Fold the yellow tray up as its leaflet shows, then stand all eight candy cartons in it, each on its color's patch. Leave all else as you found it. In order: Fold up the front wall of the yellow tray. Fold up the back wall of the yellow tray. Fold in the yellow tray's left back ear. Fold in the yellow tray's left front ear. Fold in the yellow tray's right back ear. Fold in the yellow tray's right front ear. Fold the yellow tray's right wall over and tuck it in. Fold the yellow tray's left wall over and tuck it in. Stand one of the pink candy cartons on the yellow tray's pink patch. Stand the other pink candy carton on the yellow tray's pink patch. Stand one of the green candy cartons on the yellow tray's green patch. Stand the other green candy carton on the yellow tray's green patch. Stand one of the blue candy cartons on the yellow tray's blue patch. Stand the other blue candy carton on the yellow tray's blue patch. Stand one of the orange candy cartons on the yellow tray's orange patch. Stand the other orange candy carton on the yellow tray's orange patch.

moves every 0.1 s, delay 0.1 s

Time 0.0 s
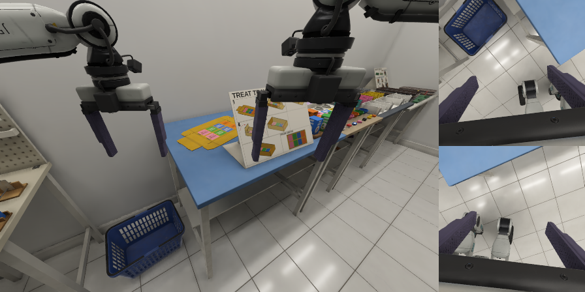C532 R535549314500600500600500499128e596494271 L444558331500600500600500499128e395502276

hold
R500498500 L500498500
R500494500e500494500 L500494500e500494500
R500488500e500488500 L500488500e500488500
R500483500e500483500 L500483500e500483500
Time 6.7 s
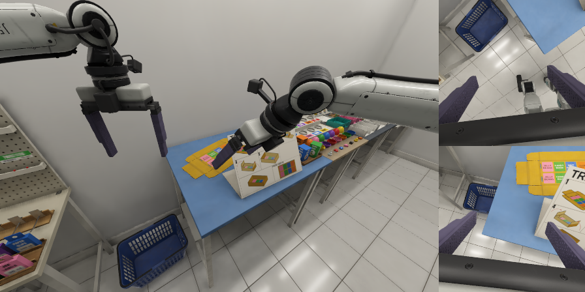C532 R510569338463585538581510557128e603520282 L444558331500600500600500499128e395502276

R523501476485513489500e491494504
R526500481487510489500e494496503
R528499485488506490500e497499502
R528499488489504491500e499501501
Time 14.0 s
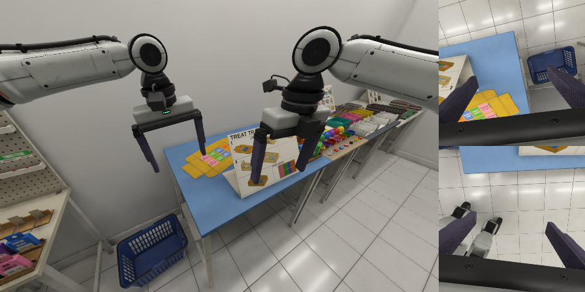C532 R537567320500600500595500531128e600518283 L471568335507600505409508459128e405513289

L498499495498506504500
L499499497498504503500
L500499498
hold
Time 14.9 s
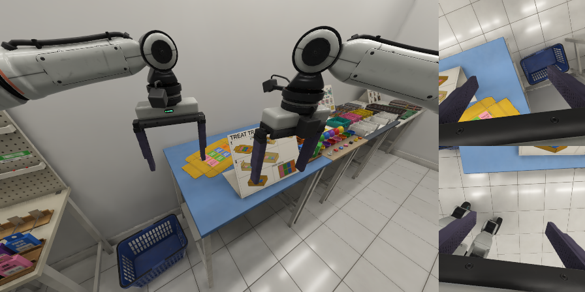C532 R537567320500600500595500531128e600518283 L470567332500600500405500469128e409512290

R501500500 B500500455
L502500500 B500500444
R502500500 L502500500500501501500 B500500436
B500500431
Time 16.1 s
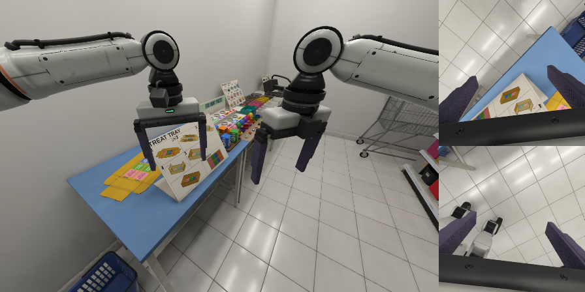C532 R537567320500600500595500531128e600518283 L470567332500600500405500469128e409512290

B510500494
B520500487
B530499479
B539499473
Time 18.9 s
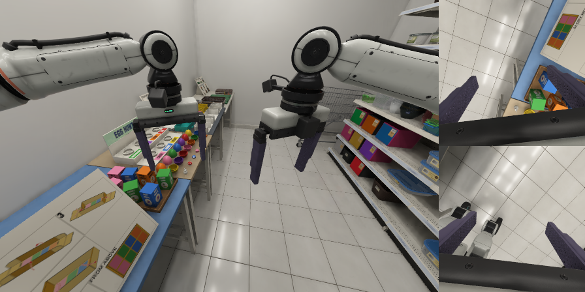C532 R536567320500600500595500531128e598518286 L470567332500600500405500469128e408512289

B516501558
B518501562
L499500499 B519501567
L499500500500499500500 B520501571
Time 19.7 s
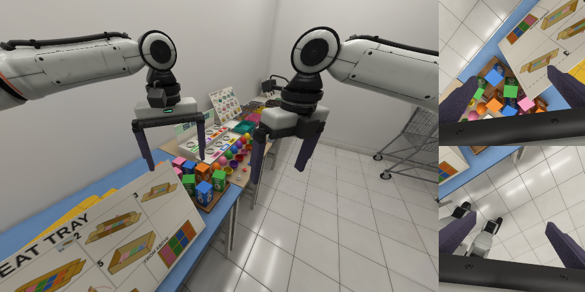C532 R536567320500600500595500531128e599518284 L469567332500600500405500468128e408512290

L500500499 B523502582
B523502583
B523501582
B523501581
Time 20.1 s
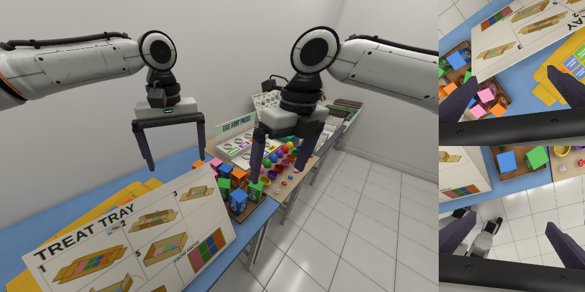C532 R536567320500600500595500531128e599518283 L469567332500600500405500468128e408512290

B522502579
B521502577
B521501574
B520501570
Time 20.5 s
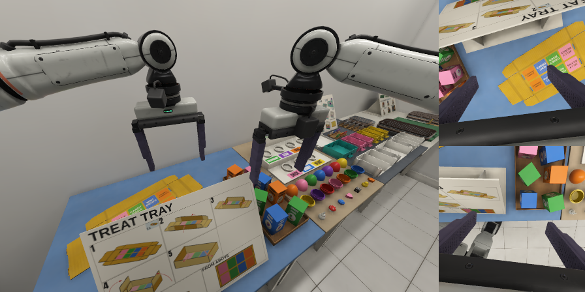C532 R536567320500600500595500531128e597518288 L469567332500600500405500468128e406512288

B518501565
B517501561
B516501556
B514501550
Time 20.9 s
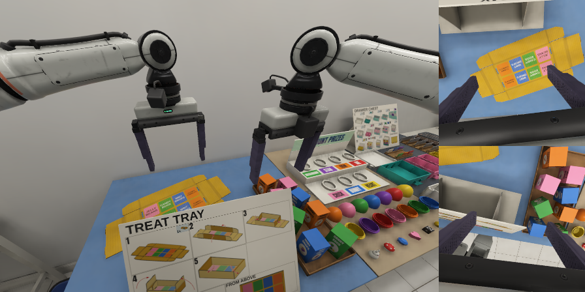C532 R536567320500600500595500531128e599518284 L469567332500600500405500468128e409512290

R501500500 L501500500 B512501544
B510500537
B508500530
L501500500 B507500523
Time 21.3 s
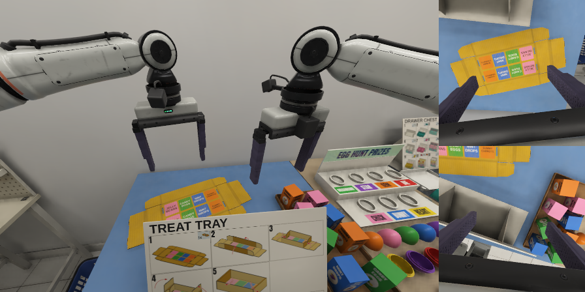C532 R536567320500600500595500531128e600518283 L470567332500600500405500468128e409512290

B505500517
R501500500 L501500501500501500500 B503500509
L501500500
hold
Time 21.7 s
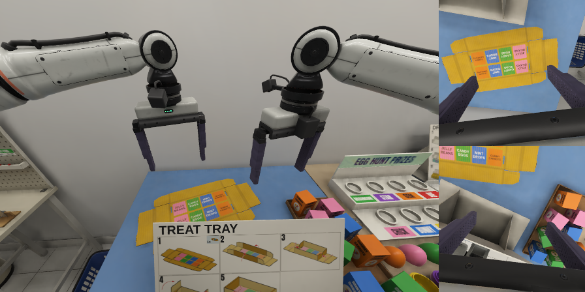C532 R537567320500600500595500531128e600518283 L470567332500600500405500469128e409512290

hold
hold
R492515499500500500482 L503516507
R485530498500500500461 L507534514
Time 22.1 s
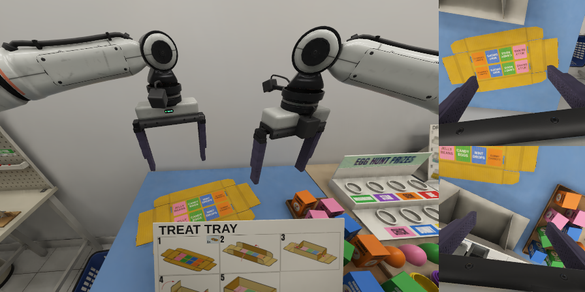C532 R537567320500600500595500531128e600518283 L470567332500600500405500469128e409512290

R480539498500501500500 L509546520
R478543497500501500460 L509551522500499500500e513522512
R476544496500501500472 L510554522e516523512
R476544497500501500478 L511554523e518526511
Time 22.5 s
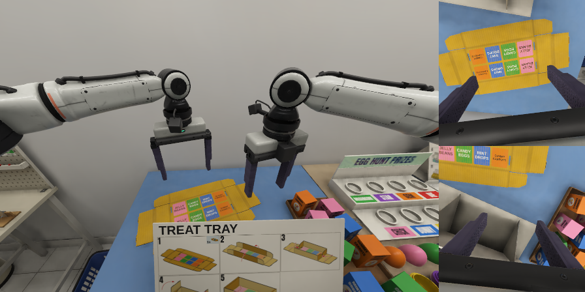C532 R530580319500600500595500530090e596525288 L473583339500600499405500469128e414521295

R477545497 L511554523501499500500e520528510
R477545497500500500493 L510554523e522530509
R477543497496500499500 L510554523e526532508
R476543497492501498497 L510552523e529531506
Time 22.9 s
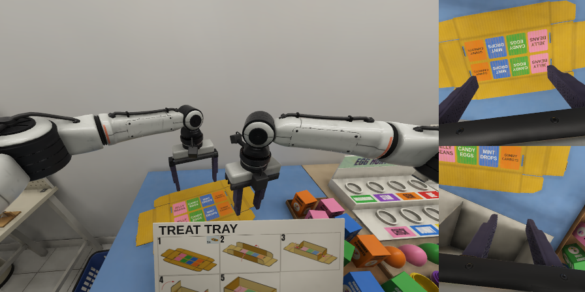C532 R518603317501600499596499529053e588533293 L478609350500600499405499468128e423533300

R477543497490501497500 L509545520
R478542496490501496500 L507535516501499500500
R480537496491500497500e464521506 L504520509
R483529498492500497500
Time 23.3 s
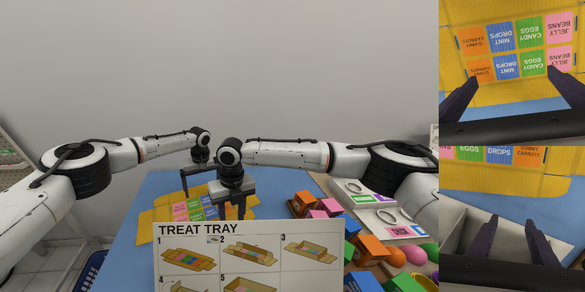C532 R509619316505599487596499528050e573544298 L482627357500600499405499468128e437546301

R490516499
R497505499499500500500
hold
hold
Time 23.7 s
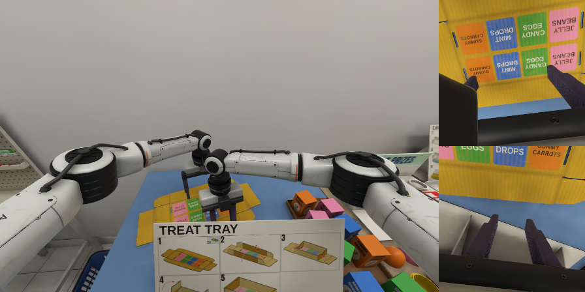C532 R503630315508597477596498528050e564549299 L482631359500600500406499467128e438547301

R500500501 L500512501
L501524501
L501528500
R500502500499500500500 L500524501
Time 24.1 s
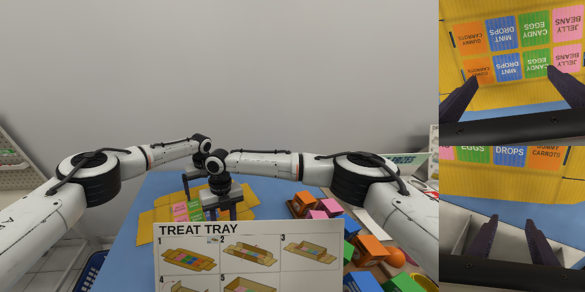C532 R503630316508597477596499528050e564549299 L483636359500600499406500467128e439551301

R500510500501500500500 L501516500
R500520500503500501500 L501509498
R501523500505500502500 L501511496
R501522501505500502500 L502516494
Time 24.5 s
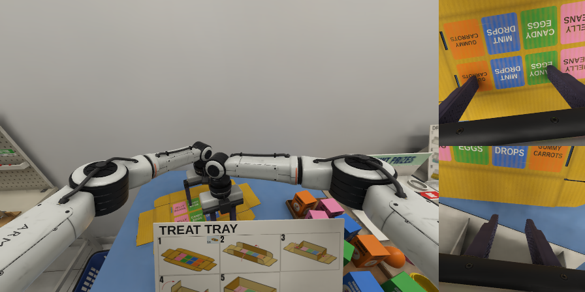C532 R503635316508597479596499528050e564552299 L483643359500600500406500467128e441555300

R501513501 L502517494
R500505501
hold
R499500502500500500500
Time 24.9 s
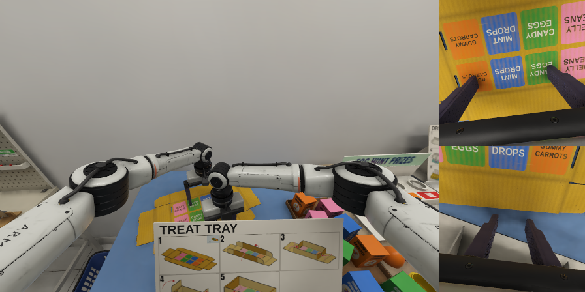C532 R504641316506598483596499528050e566555299 L483643360499600501406500467128e441555301

R500501502501500501500
R500506503505500502500
R501510503508500503500 L502517493
R500508505507500503500 L502518493
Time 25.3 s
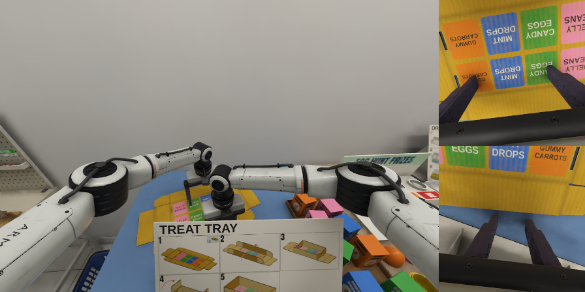C532 R503642317504599489596499528050e567555299 L483643360500600501406500467128e441555301

R498504507505500502500 L502519492
R497502509504501501500e499496501 L503519490
R496502511504502502500 L503520489
R497501510503502505500
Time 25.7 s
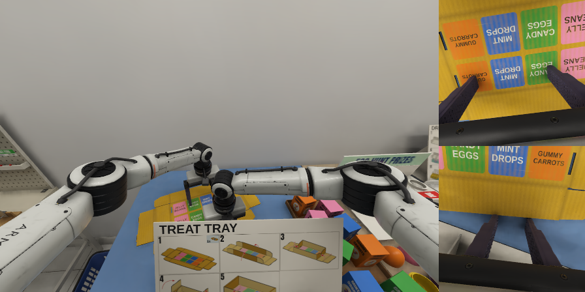C532 R503643318501600496596500528049e570554299 L483643360499600502406500467128e441555301

R498500510502501508500 L504521489497500499500
R498500511501498507500
R498501512501495504500
R498501511502493502500
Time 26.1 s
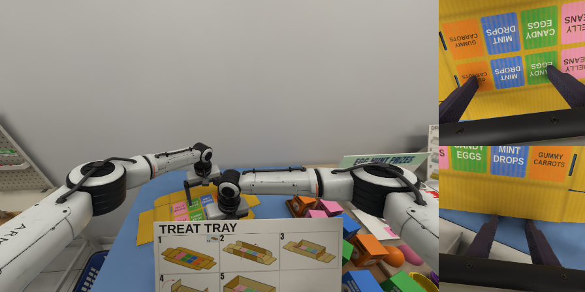C532 R503643319495600496596506529050e574554298 L483643360499600503406500467128e440555301

R498501510502493501500
R498498510502495502500
R498494511
R497489512
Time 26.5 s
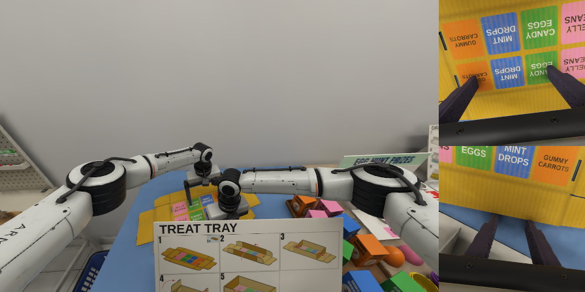C532 R503642319494600495593507537050e574554298 L483643360499600503406500467128e440555301

R496486514503499500500
R495485516504499499500
R494485519505500499500
R493485523505501498500
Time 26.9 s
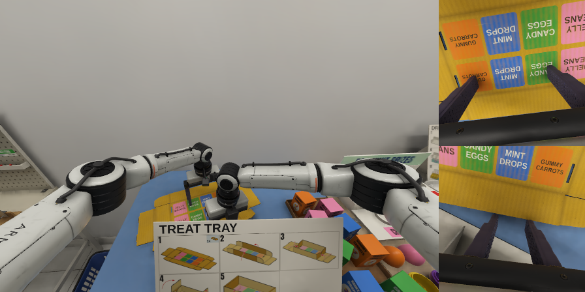C532 R502638320496600495593505536050e573552298 L483643360499600503406500467128e440555301

R491488526505502498500
R490494529504502499500
R490501531504501500500
R492505528504500500500e487499501
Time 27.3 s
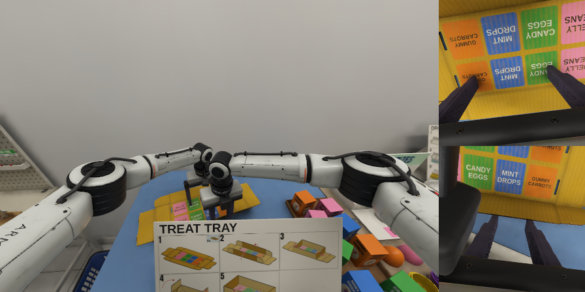C532 R500632328500600498595501533050e568549300 L483643360499600503406500467128e440555301

R493506523504500501500e490498501
R493507521504500501500 L503520490
R493509521504500502500 L502519491
R494511519504500502500
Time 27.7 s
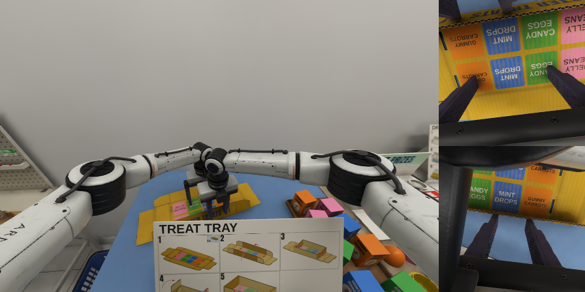C532 R497633335500600502594500533050e562549300 L483642360499600502406500467128e440555301

R496513516503500501500 L502518492
R497513510 L502518493
R498512507
R499512506 L502518494
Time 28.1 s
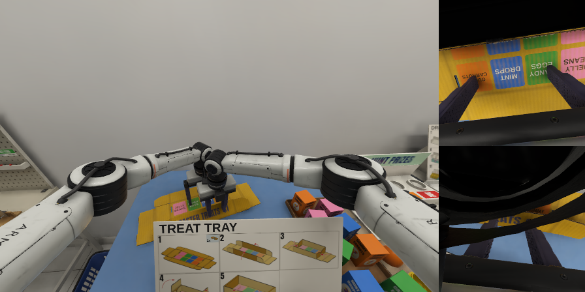C532 R495636340498600506594500533050e560551300 L483643360499600502406500467128e441555301

R499511505501500500500
hold
hold
hold
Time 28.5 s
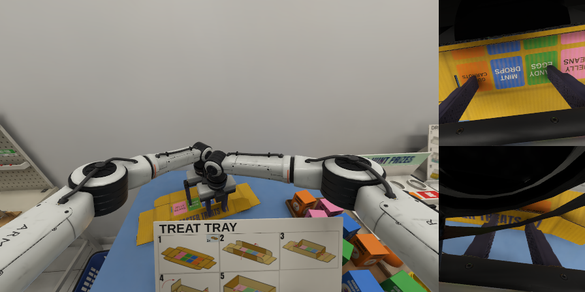C532 R495637340498600507594500533050e560551300 L483643360499600502406500467128e441555301

hold
hold
hold
R505495498500500500540
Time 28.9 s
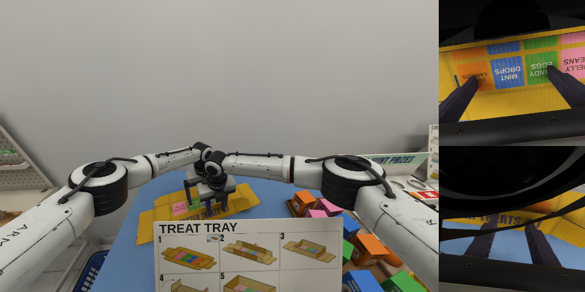C532 R495637340498600507594500533050e560552300 L483643360499600502406500467128e441555301

R509481493501500500540 L502516494
R504471498504500501540 L501510494e498500500
R494472506507500503540 L501502494499500499462
R492498511506500502540 L501496494
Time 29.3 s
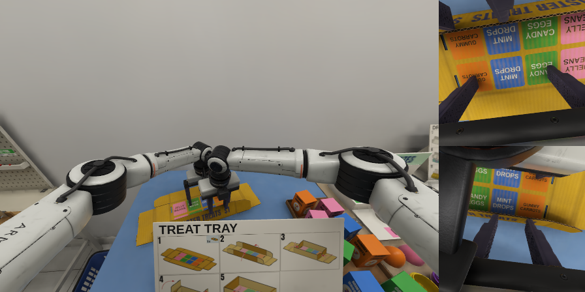C532 R497628338496599511594500533050e565547299 L483642359499600501406500467128e440554300

R495527510502500501540 L500491498499500500460
R498536505500500500540e491517499 L500491500
R501529498500500500540 L500495501500500500500
R503516489500500500538 L499498504500500500460
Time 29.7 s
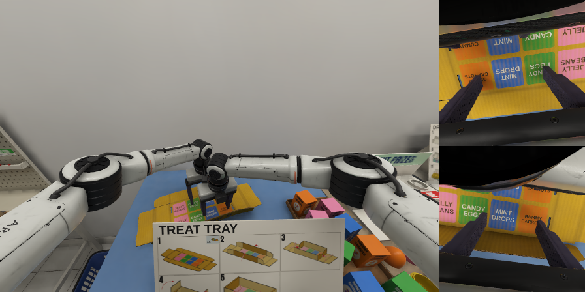C532 R495637341495599514594500533090e563550299 L483639357500600500406500467100e439552300

R506506481 L498498507500500500460
R509502477499500500500 L497498510501500500500
R510501476497500499500 L494498514502500501500
R507501481495500498500 L493497518505500502500
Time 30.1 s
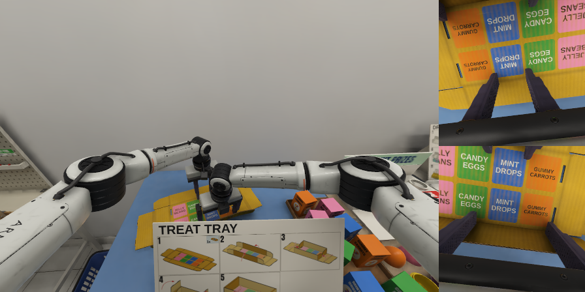C532 R497640334495599514594500533128e568551298 L482638360500600500406500467050e441552300

R504502491493500498472 L493496521508500503500
R504504508492500497500 L492497522509501503500
R504506521492500497500 L493501522509501503500
R502507517495500498500 L494504520508502503500
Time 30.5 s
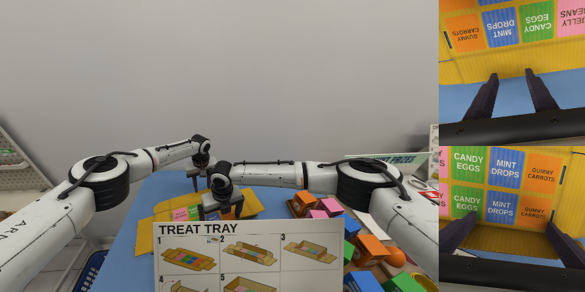C532 R500641331498600505594500533128e567552298 L479637369496599510405500467050e443552300

R501509506 L495507516507503502500
R500511500e496503500 L496507511506503502500
R500516500e497504499 L497507508505503501500
R500517500
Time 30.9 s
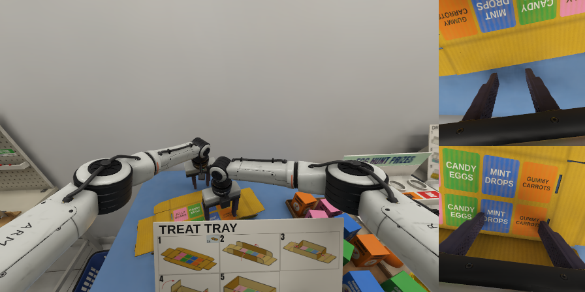C532 R500643336500600500594500533100e563554299 L477639376494598521404500471050e444553301

L499504503
hold
hold
hold
hold
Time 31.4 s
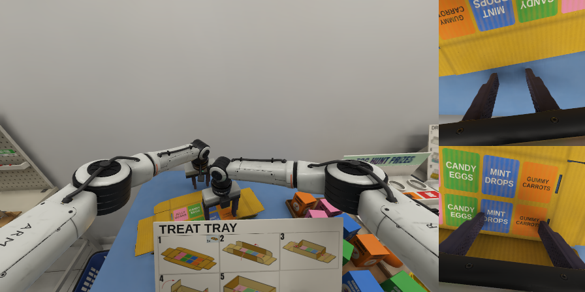C532 R500643336500600500594500533100e562554299 L477640378494597523404500472050e443554301

L500502503
L499503504
hold
hold
L500506501
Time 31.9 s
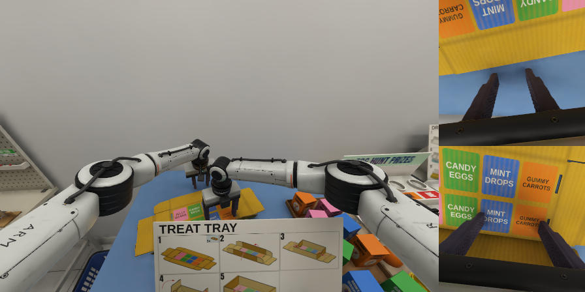C532 R500643336500600500594500533100e562554299 L476640378494597523404500472050e444555301

L500510500
R500518500 L501509498499500500500
R500519501 L501506496498500500500
R500519502 L503504494497501499500
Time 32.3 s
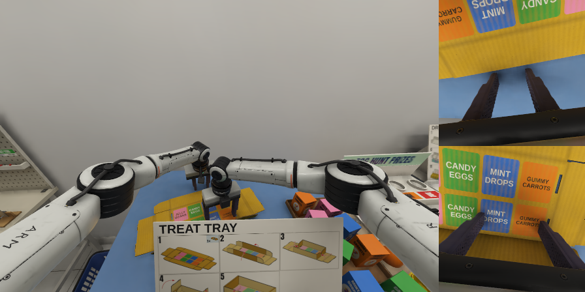C532 R500643336500600500594500533100e562554299 L477642377494597523404500472050e444556300

R499520502500500500500 L503503493495501498500
L503503494494501495500
L504503494494501492500
R499520503 L504503493495498493500
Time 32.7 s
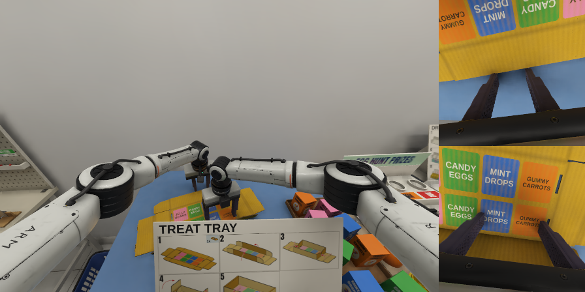C532 R500643336500600499594500533100e562554299 L477642376496598520404501472050e444556300

L504504492495495496500
L503504493495494498500
L503504493496494499500
L503501493497496499500e499494502
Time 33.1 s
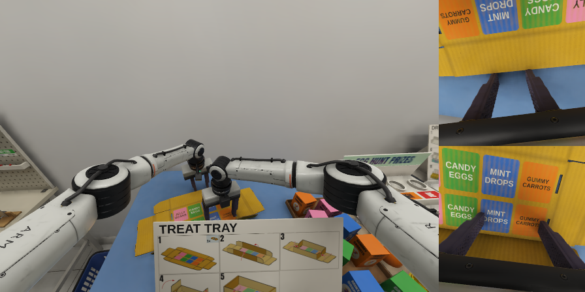C532 R500643336500600499594500533100e562554299 L477642376502599517406508467049e442557300

L504497493e497492502
L505493492495499499500
L505491490494499499500
L506490488494500500500
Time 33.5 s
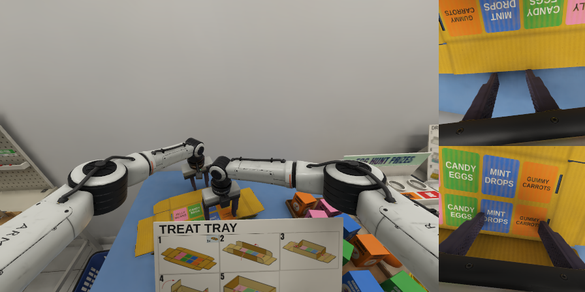C532 R500643336500600499594500533100e562554299 L477640376502599517407508463049e441554301

L507491486493501501500
L508493483491502501500
L509495480489502501500
L510499477490502500500
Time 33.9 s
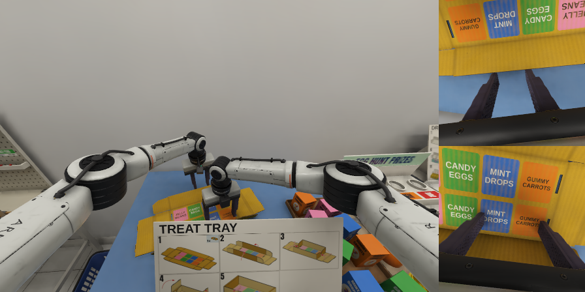C532 R500643336500600499594500533100e562554300 L478634372500599511406504465049e442551302

L511504475491501499500
L511508475492500499500
L510509478493500499500
R500520502 L508510481495500498500
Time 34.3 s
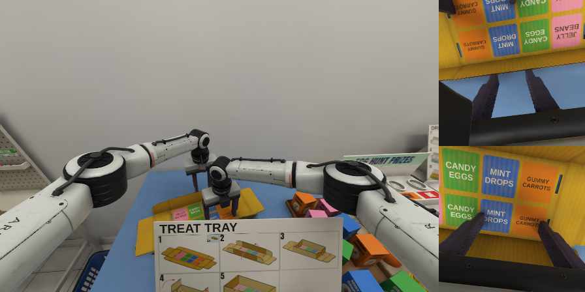C532 R500643336500600499594500533100e562554300 L481632365500600502406501467049e442550302

R500519502 L508511482495500498500
R500519501 L507513485495500498500
R500518501 L506516488
L504515492497500499500
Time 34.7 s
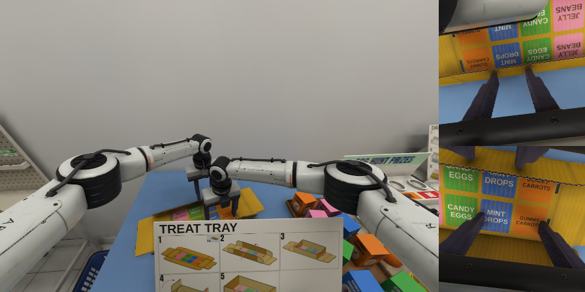C532 R500643336500600500594500533100e562554300 L484635357502600496406500467050e438551302

R500517500 L502514495
L502514496e503503500
L501511497
L500498502
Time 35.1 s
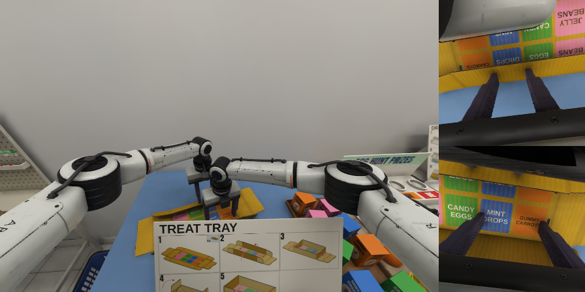C532 R500643336500600500594500533100e562554300 L484637355502600495406500467050e438551302

L497483505499499500460
L489471503502494501460
L480468499504488502460
L472479499504484501500
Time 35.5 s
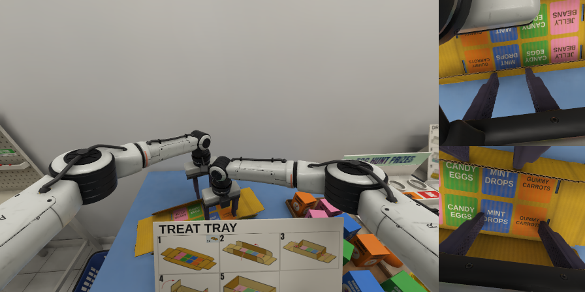C532 R500642336500600500594500533100e562554299 L482629356501600496407500463050e435547302

L467491501501484501465e468487495
L462499502499484501500e473493494
L458502502499483500500e471497493
L455504502499483500500e470499491
